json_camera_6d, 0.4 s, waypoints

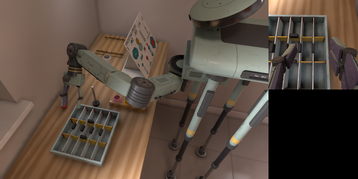R -296 66 911, -16 98 16, -97 -18 15, 60. Base. Camera 910, 0 -67 -74
{"arm": {"position": [-0.296, 0.066, 0.911], "rotation": [-0.178, 0.127, -0.976, -0.972, -0.179, 0.154], "gripper": 0.060}, "base": [0.000, 0.000, 0.000]}

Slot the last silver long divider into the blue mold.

{"done": true}
